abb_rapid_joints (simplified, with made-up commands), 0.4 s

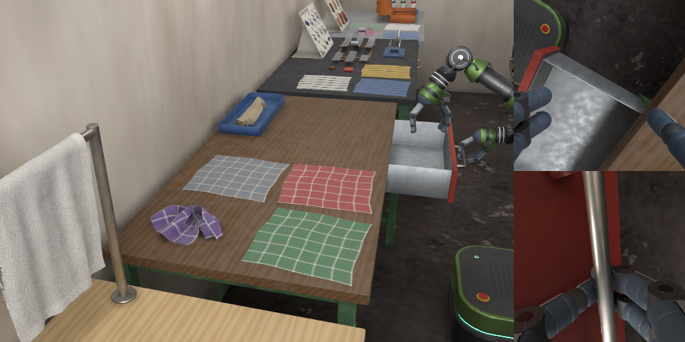R joints -88 -25 85 -85 -85 -60, 292 -69 751, 69 0 -73, -73 1 -69, 0, tips 0 -3 142, 12 2 145, -12 3 145. L joints -11 -8 128 -22 -86 -149, 439 193 962, 0 0 -100, 91 42 0, 80, tips 0 49 145, 12 -48 146, -12 -48 146. Torso joints 684. Base. Camera 532 1821 1585, 26 -85 -45, -96 -28 -3
T_ROB_R: MoveAbsJ [-88.0,-24.9,84.7,-85.2,-85.2,-60.0], v10, fine, tool0;
T_ROB_R: g_MoveTo 0.0;
T_ROB_R: Set_thumb [0.0,-2.8,142.3];
T_ROB_R: Set_index [11.5,2.2,145.4];
T_ROB_R: Set_middle [-11.5,3.3,144.8];
T_ROB_L: MoveAbsJ [-11.2,-8.4,128.1,-22.4,-85.8,-149.3], v10, fine, tool0;
T_ROB_L: g_MoveTo 80.5;
T_ROB_L: Set_thumb [0.0,49.4,145.1];
T_ROB_L: Set_index [11.5,-47.8,146.5];
T_ROB_L: Set_middle [-11.5,-48.5,146.3];
Set_torso [683.6];
Set_base [0.0,0.0,0.0];

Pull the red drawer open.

T_ROB_R: MoveAbsJ [-90.4,-25.3,85.7,-83.7,-87.3,-60.5], v30, fine, tool0;
T_ROB_R: Set_thumb [0.0,10.2,136.3];
T_ROB_R: Set_index [11.5,-21.8,130.3];
T_ROB_R: Set_middle [-11.5,-13.3,135.6];
T_ROB_L: MoveAbsJ [-11.2,-8.5,128.2,-22.5,-85.8,-149.3], v10, fine, tool0;
T_ROB_L: g_MoveTo 80.1;
T_ROB_L: Set_thumb [0.0,49.6,144.9];
T_ROB_L: Set_index [11.5,-48.2,146.5];
T_ROB_L: Set_middle [-11.5,-48.8,146.3];
Set_base [0.1,0.0,0.0];
